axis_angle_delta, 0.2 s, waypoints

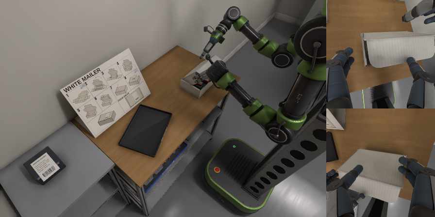R 553 -46 202, 29 27 -92, 25 -95 -20, 81, tips 0 -50 146, 12 48 147, -12 48 147. L 463 70 176, 57 -26 -78, -24 -96 15, 122, tips 0 70 146, 12 -69 146, -12 -69 147. Base. Camera 92 851 929, 40 -46 -79, -75 -66 1

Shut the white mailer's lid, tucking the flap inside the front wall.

right position: 3.3 1.6 -6.0; rotation: -0.88 -0.01 -0.47 11.1; gripper: 8.1; thumb: 0.0 0.0 0.0; index: 0.0 0.0 0.0; middle: 0.0 0.0 0.0
left position: 0.6 0.0 0.0; gripper: 12.1; thumb: 0.0 0.0 0.0; index: 0.0 0.1 0.0; middle: 0.0 0.0 0.0
base: 0.0 -0.1 0.0
